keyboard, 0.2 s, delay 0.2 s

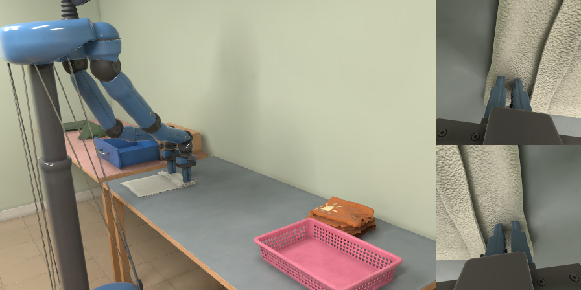R -206 739 2142, -4 100 -2, 84 4 54, 12. L -299 739 2288, -4 100 -2, -84 -4 -54, 12. Base. Camera 759, -2 25 97, 100 6 0

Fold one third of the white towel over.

R> d1 r3 w2 L> d1 r2
